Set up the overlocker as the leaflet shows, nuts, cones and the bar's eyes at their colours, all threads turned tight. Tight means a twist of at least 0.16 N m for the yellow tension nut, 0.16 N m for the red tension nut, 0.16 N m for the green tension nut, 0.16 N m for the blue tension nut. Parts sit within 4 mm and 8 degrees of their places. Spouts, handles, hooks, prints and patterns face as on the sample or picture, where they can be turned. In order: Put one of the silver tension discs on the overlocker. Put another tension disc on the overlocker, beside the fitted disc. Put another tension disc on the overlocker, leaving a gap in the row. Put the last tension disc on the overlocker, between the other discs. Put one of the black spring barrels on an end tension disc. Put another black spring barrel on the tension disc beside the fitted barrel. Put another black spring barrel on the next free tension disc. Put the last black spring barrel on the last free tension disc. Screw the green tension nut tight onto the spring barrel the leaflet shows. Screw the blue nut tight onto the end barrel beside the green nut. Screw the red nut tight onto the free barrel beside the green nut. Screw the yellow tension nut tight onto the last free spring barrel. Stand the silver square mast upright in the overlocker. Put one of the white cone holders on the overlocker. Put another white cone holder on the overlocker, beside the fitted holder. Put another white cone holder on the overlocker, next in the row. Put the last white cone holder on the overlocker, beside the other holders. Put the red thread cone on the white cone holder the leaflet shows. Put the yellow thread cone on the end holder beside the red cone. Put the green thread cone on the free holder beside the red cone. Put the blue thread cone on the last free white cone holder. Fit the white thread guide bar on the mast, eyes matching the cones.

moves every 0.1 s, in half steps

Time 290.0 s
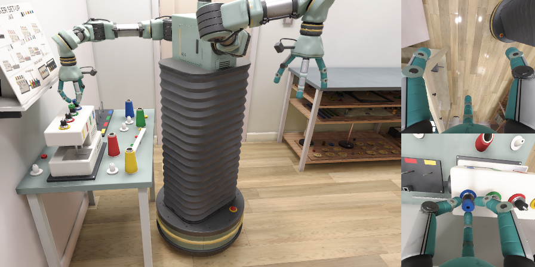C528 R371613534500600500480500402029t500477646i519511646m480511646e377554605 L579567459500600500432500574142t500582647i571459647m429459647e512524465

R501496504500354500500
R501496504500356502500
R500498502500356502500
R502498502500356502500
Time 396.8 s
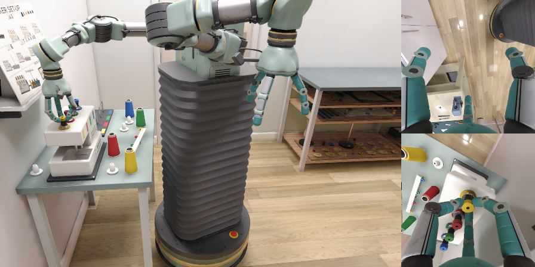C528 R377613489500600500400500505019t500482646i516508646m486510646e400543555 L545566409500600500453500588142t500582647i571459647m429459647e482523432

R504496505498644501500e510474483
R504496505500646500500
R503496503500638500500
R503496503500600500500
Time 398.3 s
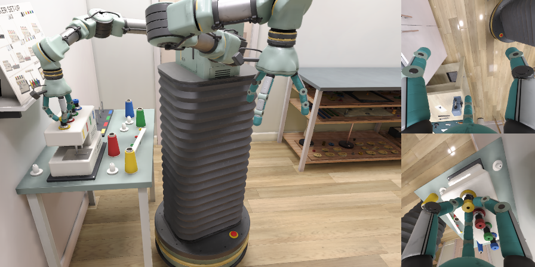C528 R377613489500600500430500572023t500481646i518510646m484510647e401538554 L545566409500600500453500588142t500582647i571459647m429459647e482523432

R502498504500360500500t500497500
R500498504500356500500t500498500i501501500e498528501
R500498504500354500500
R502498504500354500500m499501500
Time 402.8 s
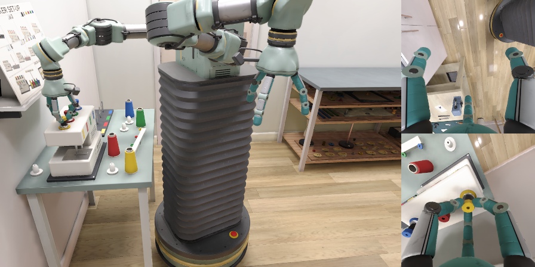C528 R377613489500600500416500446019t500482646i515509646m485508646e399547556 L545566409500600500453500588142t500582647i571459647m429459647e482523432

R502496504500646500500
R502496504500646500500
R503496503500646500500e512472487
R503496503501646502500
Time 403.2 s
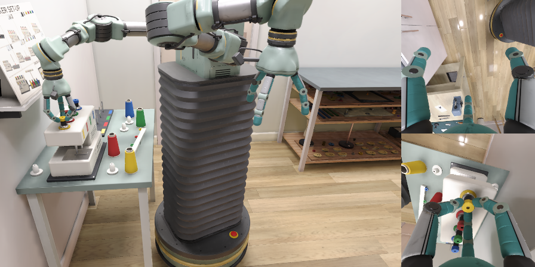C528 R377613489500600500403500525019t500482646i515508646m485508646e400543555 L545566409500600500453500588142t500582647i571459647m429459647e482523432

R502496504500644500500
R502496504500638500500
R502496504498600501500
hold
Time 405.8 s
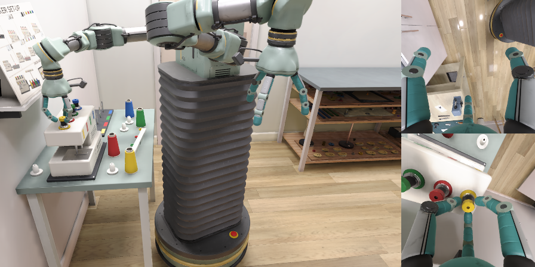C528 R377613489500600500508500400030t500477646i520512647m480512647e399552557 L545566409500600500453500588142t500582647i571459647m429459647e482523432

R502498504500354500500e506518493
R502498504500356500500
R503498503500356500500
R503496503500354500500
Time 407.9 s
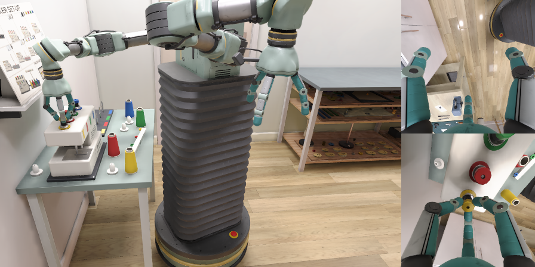C528 R377613489500600500599500489019t500482647i516508647m486509647e400559556 L545566409500600500453500588142t500582647i571459647m429459647e482523432

R502496506500644500500i485493493m512492493
R502496504498646501500t500512494i484493491m514491491
R502496504498646501500t500513494i483492491m516490491
R502496504500646500500t500514493i482492490m516489490e504474494
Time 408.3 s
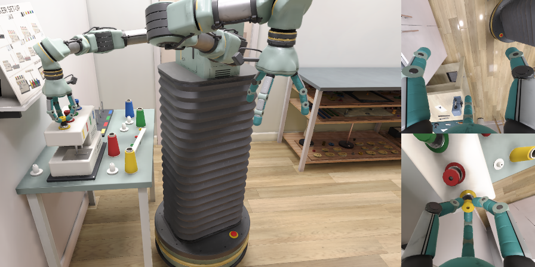C528 R377613489500600500560500420019t500482647i515508647m485509647e399556557 L545566409500600500453500588142t500582647i571459647m429459647e482523432

R502496504500646500500
R502496504500646500500t500513494
R502496504500646500500
R502496504498646501500
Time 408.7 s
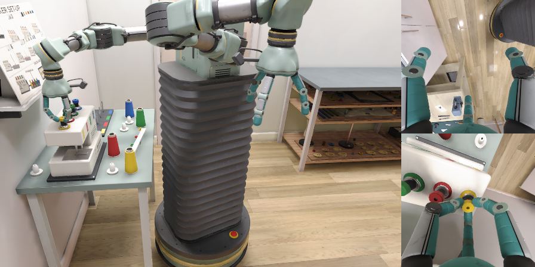C528 R377613489500600500482500402018t500482647i515508647m485509647e399551556 L545566409500600500453500588142t500582647i571459647m429459647e482523432

R502496504498646501500
R502496504498646501500e505472491 Le498504501
R502496504500646500500
R502496504499646498500
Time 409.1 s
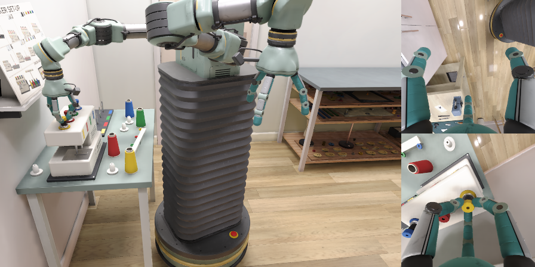C528 R377613489500600500415500447018t500482647i515508647m485509647e399547556 L545566410500600500453500588142t500582647i571459647m429459647e482523432

R502496504499644498500
R502496506498644501500
R502496506500644500500
R504496505500646500500
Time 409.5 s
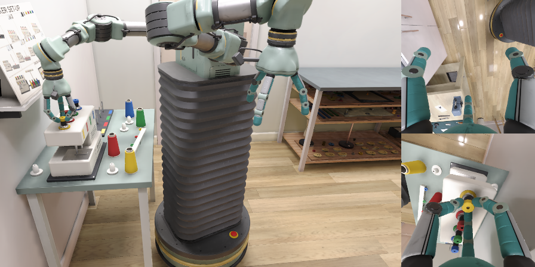C528 R377613489500600500403500525018t500482647i515508647m485509647e400542555 L545566409500600500453500588142t500582647i571459647m429459647e482523432

R503496503500646500500e515476483
R503496503500638500500
R503496503500600500500
R503496503498556501500i482493491
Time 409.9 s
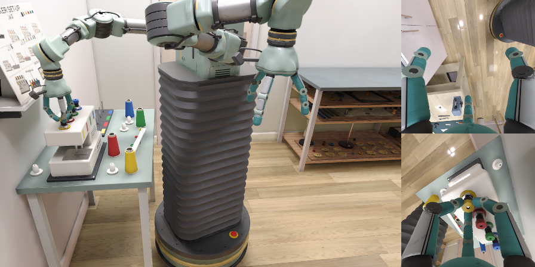C528 R377613489500600500443500582018t500482647i515508647m485509647e401538554 L545566410500600500453500588142t500582647i571459647m429459647e482523432

hold
hold
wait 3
Rt500510496i486495493m512491493
R502496506500490500500t500503499i495498498m504497498
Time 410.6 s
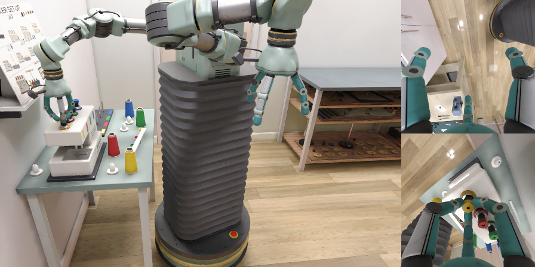C528 R377613489500600500446500584019t500483647i515509647m485509647e401537554 L545566409500600500453500588142t500582647i571459647m429459647e482523432

R502496506500452500500t500499500i501500500m499500500
R502496506500408500500t500498500i502501500m498501500
R502496504500374500500t500497500i503501500m497502500
R502498504500360500500t500496500i503501500m497502500
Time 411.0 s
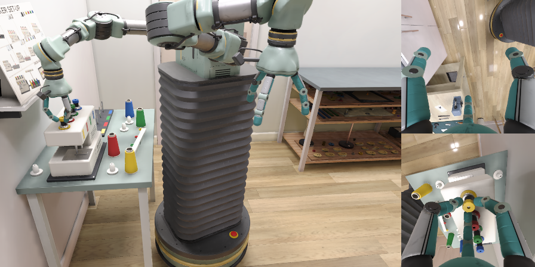C528 R377613489500600500413500549025t500480647i518511647m482510647e401540555 L545566409500600500453500588142t500582647i571459647m429459647e482523432

R502498504500356500500i504501500m497503500e499528498
R502498504500356500500i502501499m498502499
R502496504501354502500m499501499
R502498504500354500500
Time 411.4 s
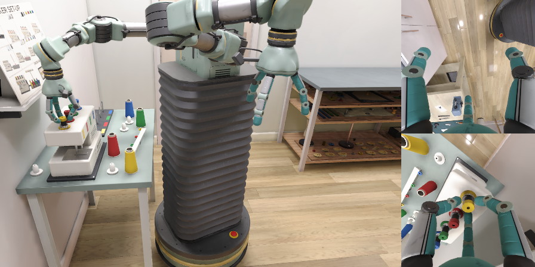C528 R377613489500600500405500469030t500477647i520511646m480512646e400544556 L545566409500600500453500588142t500582647i571459647m429459647e482523432

R502498504500354500500
R500498504500354500500
R502498504500354500500
R502498506500354500500
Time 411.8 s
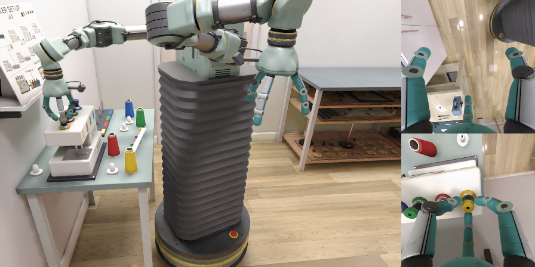C528 R377613489500600500458500409030t500477647i520511646m480512646e399549556 L545566409500600500453500588142t500582647i571459647m429459647e482523432

R502496504500356500500
R502496504501356502500
R502496504500354500500
R503498503500354500500e507522491
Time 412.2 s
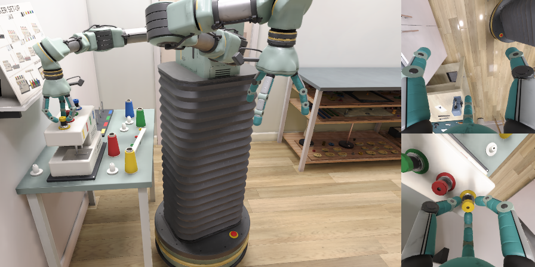C528 R377613489500600500538500407030t500477647i520511646m480512646e399554556 L545566409500600500453500588142t500582647i571459647m429459647e482523432

R502498504500354500500
R502498504498354501500
R502498504498354501500
R502496504500354500500
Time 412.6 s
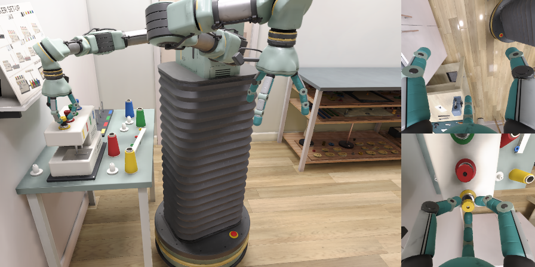C528 R377613489500600500594500465030t500477647i520511646m480512646e399557556 L545566409500600500453500588142t500582647i571459647m429459647e482523432

R502498506501354502500
R503496503500362500500
R503498503500400500500
hold
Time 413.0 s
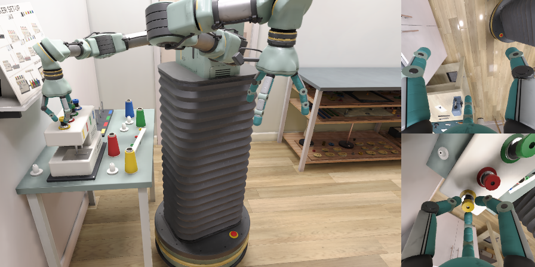C528 R377613489500600500594500534030t500477647i520511646m480512646e400561556 L545566409500600500453500588142t500582647i571459647m429459647e482523432

hold
hold
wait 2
Rt500506499i496498500m503498500
hold
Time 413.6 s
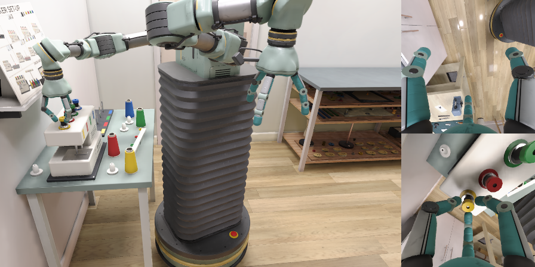C528 R377613489500600500593500538029t500478647i520511646m480512646e400561555 L545566409500600500453500588142t500582647i571459647m429459647e482523432

R502496504498502501500m503498500
R502496504498510501500t500499500i496498500m504498500
R502496506498548501500t500499500i500500501m504498500
R502496506500592500500m504498500
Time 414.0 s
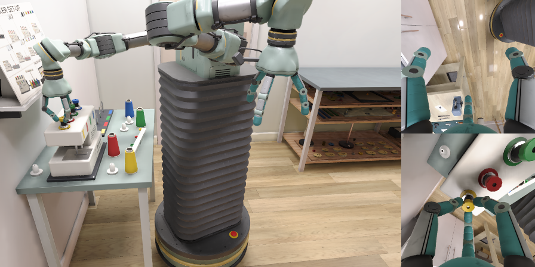C528 R377613489500600499595500531023t500480647i517510647m484510647e400561556 L545566409500600500453500588142t500582647i571459647m429459647e482523432

R502496504500626500500t500505498i493496497m505496497
R500498504500640500500t500515493i482490489m516490490e500472494
R500498504500644500500t500523488i473485481m524484482
R500496506500646500500i475486483m522484484
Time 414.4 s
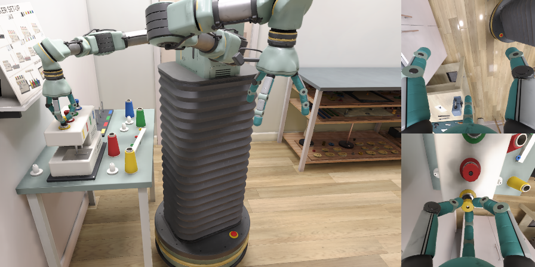C528 R377614489500600500592500460019t500481646i515508646m487510645e399557556 L545566409500600500453500588142t500582647i571459647m429459647e482523432

R500494506500646500500i475485483m523483483
R502494506499646498500t500524486i472484479m525481480
R502494506498646501500t500526485i469482476m528479477
R505494507498646501500t500528483i466483474m528478475
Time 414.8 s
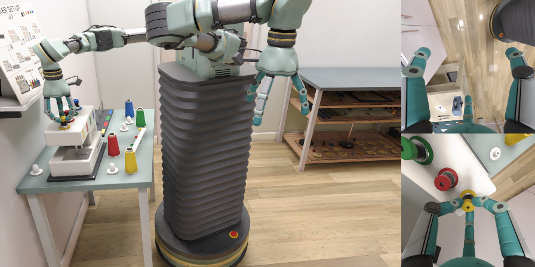C528 R377614489500600500533500406018t500482646i517505646m489512645e399553557 L545566409500600500453500588142t500582647i571459647m429459647e482523432

R504494505498646501500i465486474
R504494505497642499500t500526484i463490474m523472476
R505494502497616499500i461492474m520470477
R505492502499588498500i460494474m518468477
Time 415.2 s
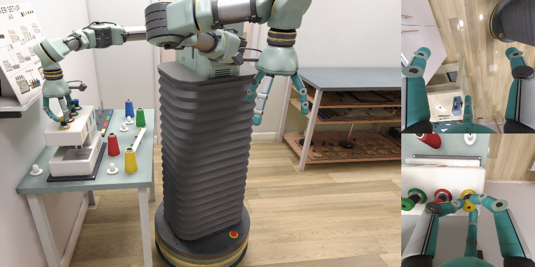C528 R376614489500600500457500410018t500485645i519500645m495516643e399550557 L545566410500600500453500588142t500582647i571459647m429459647e482523432

R507492501500564500500t501525484i459496474m517467477
R503496503500480500500t501525485i459497474m516466477
Rt501525484i458498474m516465476
hold
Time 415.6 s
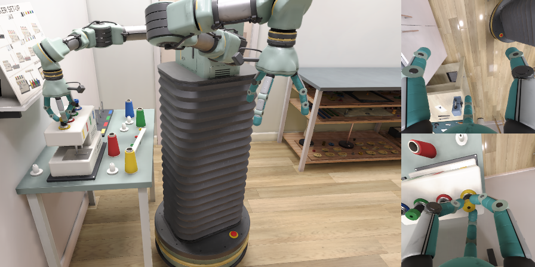C528 R377614489500600500450500414017t500484645i518502645m493515644e399550557 L545566409500600500453500588142t500582647i571459647m429459647e482523432

Rt501525484i459497473m517465475
Rt501525484i459497474m519465475
Rt501515492i474495486m513478487
Rt500501499i498499499m502498499
